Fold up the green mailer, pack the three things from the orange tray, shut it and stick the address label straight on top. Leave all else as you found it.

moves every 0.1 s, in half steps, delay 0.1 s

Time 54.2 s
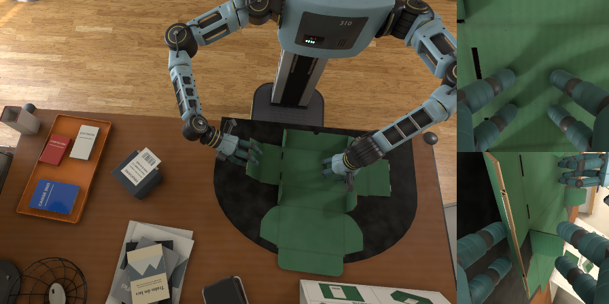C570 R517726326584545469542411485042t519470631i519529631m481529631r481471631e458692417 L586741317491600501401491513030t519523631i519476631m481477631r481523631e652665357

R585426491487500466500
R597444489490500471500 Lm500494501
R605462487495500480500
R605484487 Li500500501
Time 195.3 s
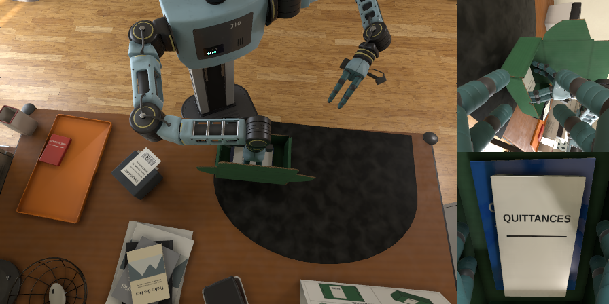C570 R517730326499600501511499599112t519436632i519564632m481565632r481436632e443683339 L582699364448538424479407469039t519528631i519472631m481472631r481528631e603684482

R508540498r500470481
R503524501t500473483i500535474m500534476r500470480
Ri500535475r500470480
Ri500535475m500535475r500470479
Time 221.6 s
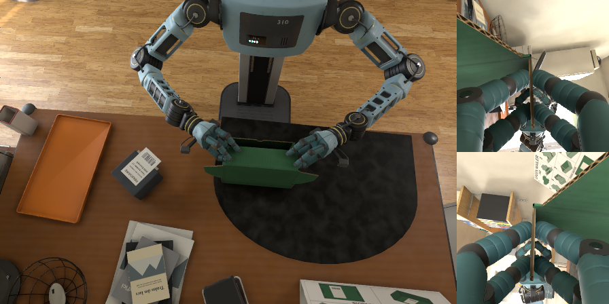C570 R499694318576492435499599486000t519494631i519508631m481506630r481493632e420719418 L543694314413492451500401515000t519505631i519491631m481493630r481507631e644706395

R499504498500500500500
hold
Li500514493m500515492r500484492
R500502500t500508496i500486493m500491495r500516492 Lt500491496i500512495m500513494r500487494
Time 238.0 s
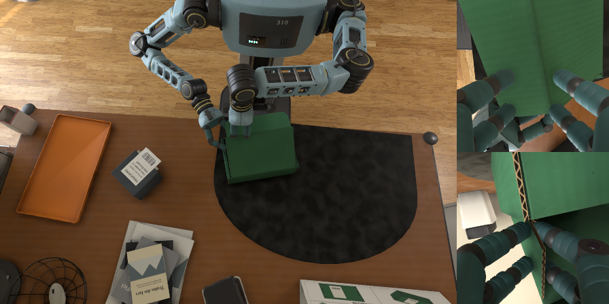C570 R494720334548520415587484546000t519492631i519506631m481509631r481494630e417721437 L505699341500600496497496400040t519529632i519473632m481473631r481527632e577661364

L491518509500472500500
L493520508500474500500
L496522506500482500500
L501524502
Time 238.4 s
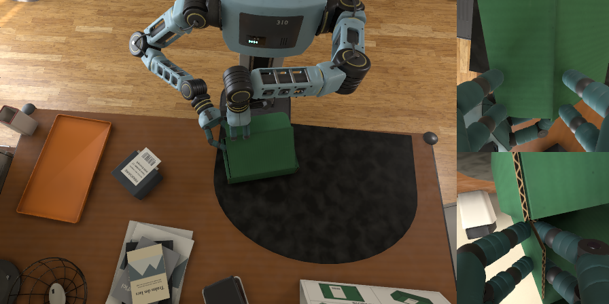C570 R494720334548520415587484546000t519492631i519506631m481509631r481494630e417721437 L503702343501600497513496401051t519534631i519466631m481466631r481534631e575662364

L502518499
hold
hold
L501504502498500501500
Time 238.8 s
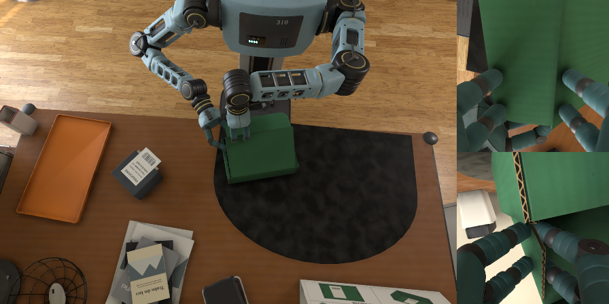C570 R494720334548520415587484546000t519492631i519506631m481508631r481494630e417721438 L503705343501600497516497401052t519534631i519465631m481465631r481534631e575663364

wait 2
Rt500506497i500486493m500485492r500506497 Lm500501501
Rt500502499i500495498m500495498r500502499 Li500501500
Rt500499500i500501500m500501500r500499500
Rt500497500i500503500m500503500r500497500
Rt500495500i500505499m500505499r500495500
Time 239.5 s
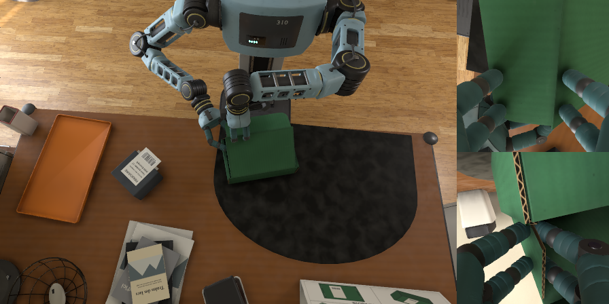C570 R494720334549520415587484546001t519491631i519508632m481510631r481493630e417721438 L503705343501600497516497401052t519534631i519466631m481466631r481534631e576663364

Rt500492500i500509499m500508499r500491500
Rt500493500i500507500m500509500r500493501
Rt500496500m500508500
Rt500500501m500507500
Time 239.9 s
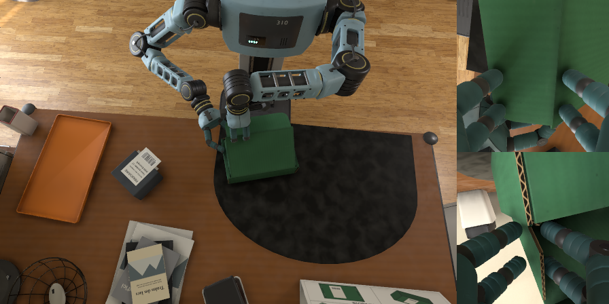C570 R494720334549519415587484547017t519482631i519515631m481516630r481485631e417721438 L503705343501600497515497401052t519534631i519466631m481465631r481534631e576663364

Rt500502500
Rm500504501
Re513516503 Lm500502500
Rm500502501e531538513 Lm500503500
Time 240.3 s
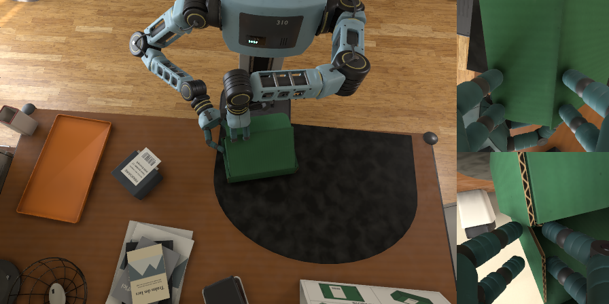C570 R494720334549519415587484547016t519484631i519516631m481520631r481484631e417721438 L503705343501600497515497401052t519534631i519466631m481465631r481534631e576663364

Rm500500501e551558521
Re565566523
Rm500499500e577570524
Re588568523
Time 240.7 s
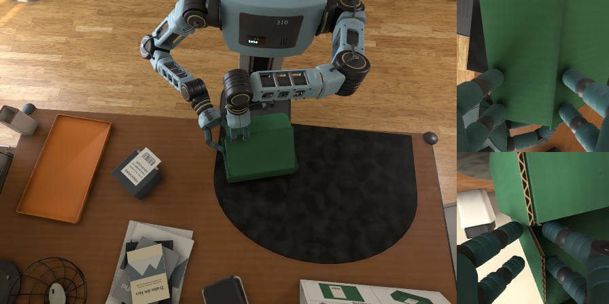C570 R494720334549519415587484547016t519484631i519516631m481519632r481484631e424729441 L503705343501600497515497401052t519534631i519466631m481465631r481534631e576663364

R502498504498492501500e547536514
R499498503494476501500m500499500e476480497 Lm500504500
R496498502489464501500 L502504499
R494498501487460500500 Li500501501
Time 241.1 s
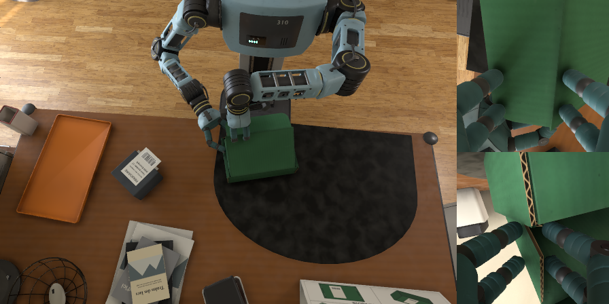C570 R494720334553518417584485551016t519484631i519516631m481518631r481484631e432735444 L503705343501600497516497401052t519534631i519466631m481465631r481534631e575663364

R488502504487462502500e401388465 Li500500501
R480502517492462502500m500499500e444430488 Li500499500
R472496532501460502500m500498500
R463484541514462502500
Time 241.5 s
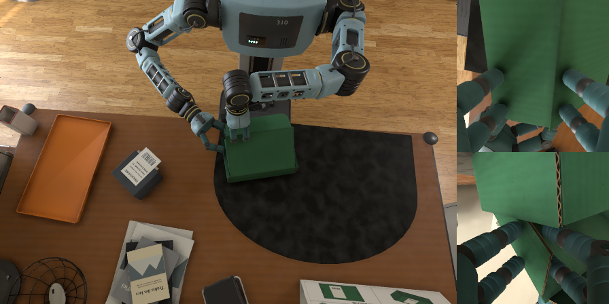C570 R493720335571513431570490570016t519484631i519516631m481517631r481484631e415718439 L503705342501600496516496401052t519534631i519466632m481467631r481534631e576663364

R455478534529466503500 Lt499500500
R447478507548474507500 Lm500501500
R445478472565482509500e477446420
R453478434573492512500e501470378 Lm500499500
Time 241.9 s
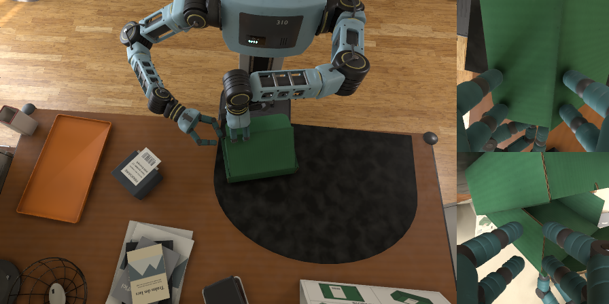C570 R484718340584526452554477581016t519484631i519516631m481516632r481484631e412712439 L503705342501600496516496401053t518534631i519466631m481468631r481534631e576663364

R468482406577498515500
R485488391578502517500
R503494386576504522500 Lt501500499m500499500
R526504388575508525500 Lm500499500
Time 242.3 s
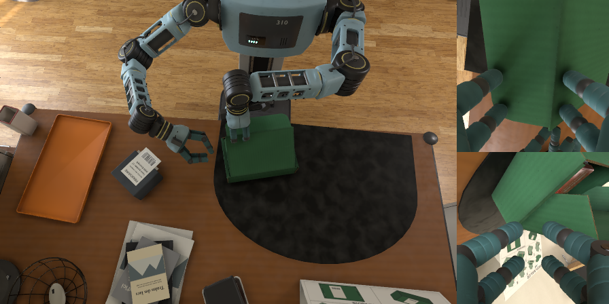C570 R478716325582550472555447564016t519484631i519516631m481516631r481484631e414708416 L503705342501600496516496401052t518534631i519466631m481467631r481534631e576663364

R549516392570510527500 Lt501500500m500499500
R566526404564512528500
R575534413557512529500 Lm500499500
R577542434549512527500 Lm500499500
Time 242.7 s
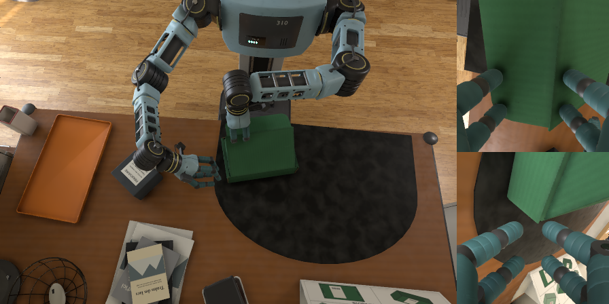C570 R485720307572569494566434536016t519484631i519516631m481516631r481484631e432700387 L503705342501600496516496401053t519534631i519466631m481467631r481534631e576663364

R576552459539512523500
R573560481530510519500 Lm500499500
R562560502521508514500 Lm500499500
R549550518512504510500
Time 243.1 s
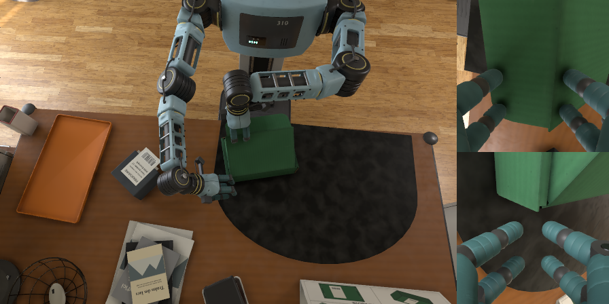C570 R497729299563577508575436516016t519484631i519516631m481516631r481484631e457689373 L503705342501600496516496401053t519534631i519466631m481466631r481534631e575663364

R529534521
R514516515
hold
R503500505500500500500
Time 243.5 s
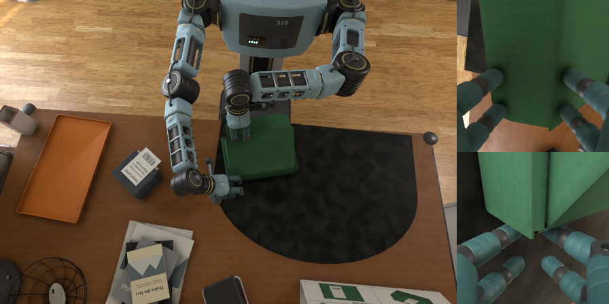C570 R501735302561579510578438513016t519484631i519516631m481516631r481484631e459692373 L503705342501600496516496401053t519534631i519466631m481466631r481534631e576663364

hold
hold
L504508496495502498500
L506516486487502497500
L508524476483502497500i500501500
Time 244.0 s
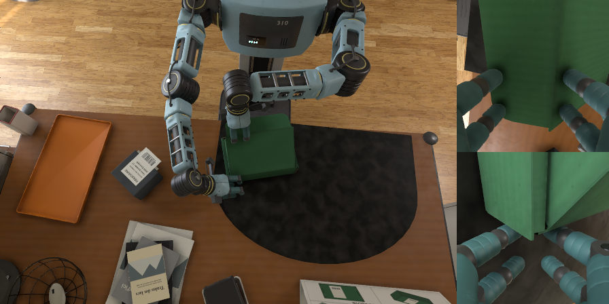C570 R501735302561579510578438513016t519484631i519516631m481516631r481484631e459692373 L503705342501600496516496401053t519534631i519465631m481465631r481534631e576663364

L509528469484502499500m500501500
L508528467488502499500m500502500
L508528467491500500500m500503500
L506530481483500497500i500501500m500501500
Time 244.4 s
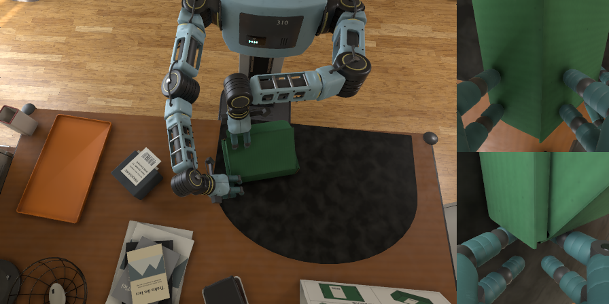C570 R501735302561579510578438513016t519484631i519516631m481516631r481484631e459692373 L504710337502599487514487402055t519534631i519463631m481463631r481534631e577664363

L503534501470500495500t499496499i500507499m500507499r500494499
L499538516461500493500t499494499i500510499m500510499r500490499
L498540523457500495500
L498536523474500497500m500507500r500493499
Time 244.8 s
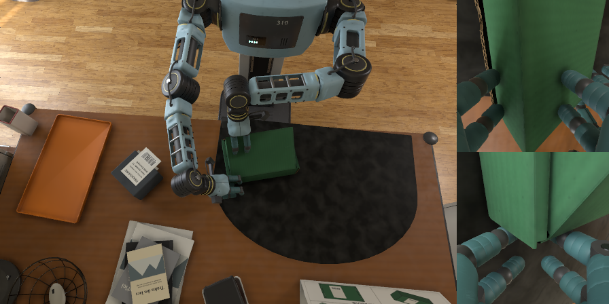C570 R501735302561579510578438513016t519484631i519516631m481516631r481484631e459692373 L504715335505596473514473405051t518532630i519465631m481466631r481532631e577664363

L499530521498502501500t500498500i500503500m500503500r500496499
L500520518521502503500t500499501i500501500m500501500r500497500
L500514513537500506500t501500500i500499500m500499500r500498500
L501510511544500507500r500498500
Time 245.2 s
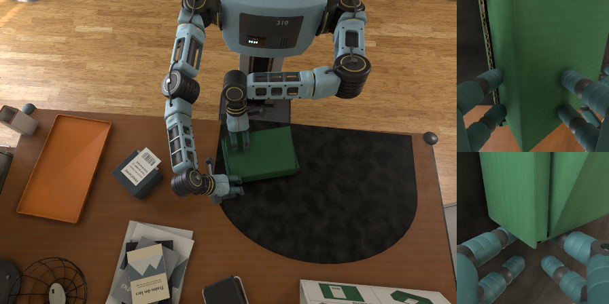C570 R501735302561579510578438513016t519484631i519516631m481516631r481484631e459692373 L504720338505594466513466407050t518533631i519466631m481467631r481533631e578665363

L500510509547500508500r500498500
L500512509547500508500i500501500m500501500
L501514506546500506500t499500500r500498500
L501518506534500505500m500501500r500498500
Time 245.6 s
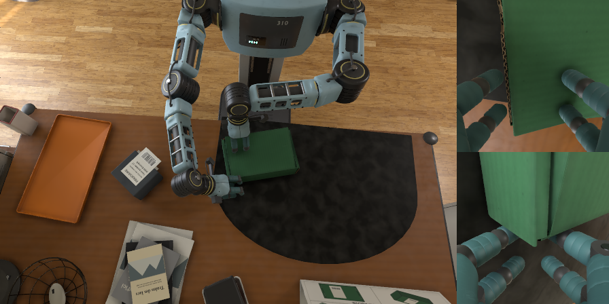C570 R502735302561579510578438513016t519484631i519516631m481516631r481484631e459692373 L504722340501600491514491401051t519533631i519466631m481467631r481534631e578670362

L500522504520500503500i500499500m500499500
L500520504t500501500i500499500r500499500
L500512504504500500500
hold
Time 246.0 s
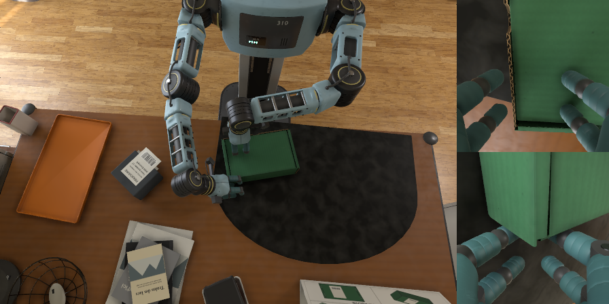C570 R502735302561579510578438513016t519484631i519516631m481516631r481484631e459692373 L504725340499600505515505401050t518533631i519466631m481467631r481535631e577674362

L502508504t501501501
Lr500498501
Lr500497501
hold
R502496504t500497500i500503500m500504500r500496500 L502506504
R496460497498500510500t500495500i500505500m500505500r500495500 L502476504
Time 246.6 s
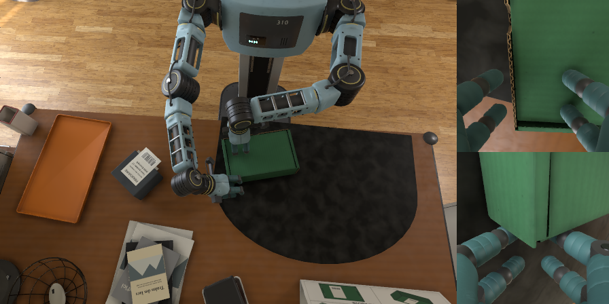C570 R501735302561579510578438513016t519484631i519516631m481516631r481484631e459692373 L504725340499600505515505401051t519533631i519466631m481467631r481535631e577674362

R489414492497500524500 L502436504504502500500t500502500
R475386504487498540500 L514410502503514501500t500501500
R457390526476494550500 L532412502499530503500r500501500
R440418546467488555500 L549436500499544503500t500499500
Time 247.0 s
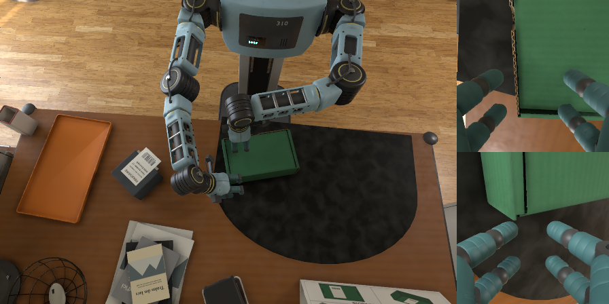C570 R500727300555583509582445513025t519479631i519520631m481520632r481480631e459686372 L504719340499600506514506401052t519535631i519466631m481467631r481533631e576670362

R433446554462482553500 L555458497498554501500
R431462555460480554500 L560474494498558501500
R431468555459478552500e418498542 L562480493496558502500
R430470556460478554500e424494545 L562482493496558502500
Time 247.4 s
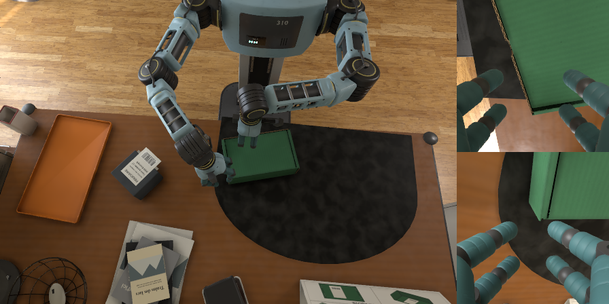C570 R488713308522597491594482529026t519479631i519521631m481521632r481479631e442683378 L513708340500600505483505402052t519534631i519466631m481467631r481534631e584667362

R428472557460478554500 L563482495498558501500
R426474558462478557500 L562484493498558501500e552488505
R424478559465480558500 L562486493498558501500e553488507
R422484559468482561500 L562488493498558501500e551490508
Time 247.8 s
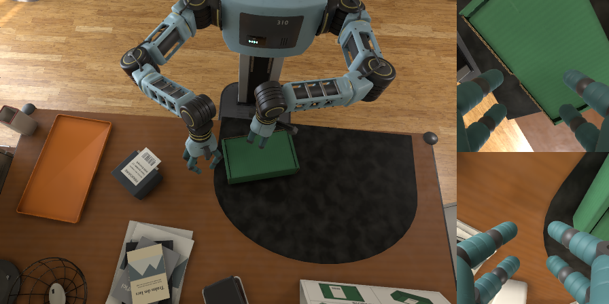C570 R475708317493594467589521541026t519479631i519521631m481521632r481479631e428681386 L523705338500600504451503413052t519534631i519466631m481467631r481534631e594666362

R420488559472484564500 L563488495498560501500e551498508
R416494560474486565500 L563490495498560501500
R414498561478486567500 L562490493498560501500
R411510563478488567500 L562492493497558499500e547492514
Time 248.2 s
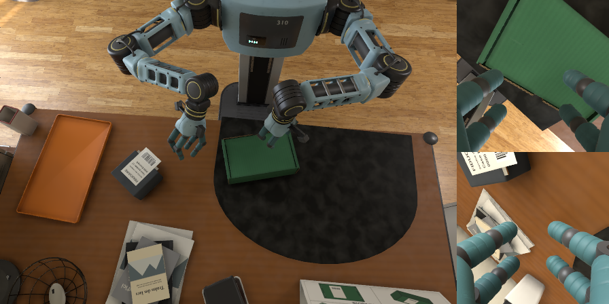C570 R460705326465578449570558541026t519479631i519521631m481521632r481479631e418680397 L534703337500600502423501436052t519534631i519466631m481467631r481534631e603665363

R411526563480490566500 L560492494497558499500e549488518
R423562552484492553500 L560492494497558499500e548490519
R441596539489494537500 L560494494498558501500e547500517
R465588524495496521500 L545496495498542501500
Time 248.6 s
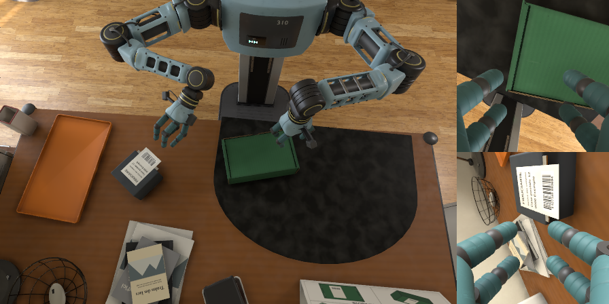C570 R445709336444554437540584536026t519479631i519521631m481521632r481479631e410682410 L544702335500600501406501466052t519534631i519466631m481467631r481534631e612664366

R484554513 L526498498500524500500
hold
hold
hold
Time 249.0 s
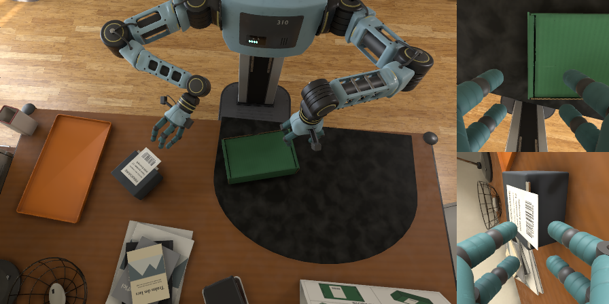C570 R440720339441547435532588534026t519479631i519521631m481521632r481479631e408685415 L550701335500600500401500485052t519534631i519466631m481467631r481534631e617664367

R486510489
R469520475
R460530464
R459530463
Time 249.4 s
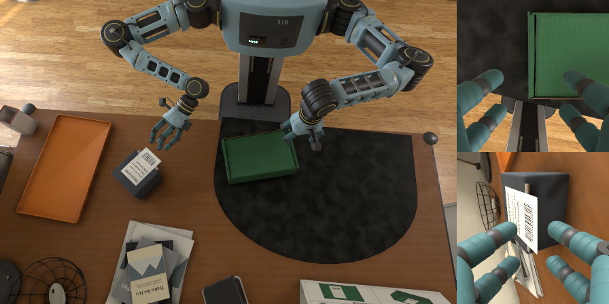C570 R439721338441547435532588535026t519479631i519521631m481521632r481479631e408686415 L550701335500600500401500485052t519534631i519466631m481467631r481534631e616664367

R465524466
R474518475e501496497
R486510485
hold
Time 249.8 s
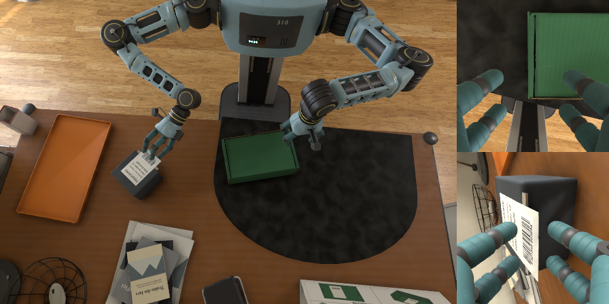C570 R431727331440547435532588535026t519479631i519521631m481521632r481479631e408686416 L550701335500600500401500485052t519534631i519466631m481467631r481534631e616664367

hold
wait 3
R504498503
R505498502
hold
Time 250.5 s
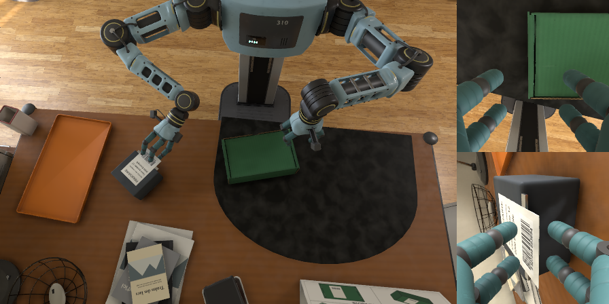C570 R431727330441547435532588535026t519479631i519521631m481521632r481479631e408686416 L550701335500600500401500485052t519534631i519466631m481467631r481534631e616664367

R503498501
hold
hold
Rt500505500i500494500m500494500r500505500
hold
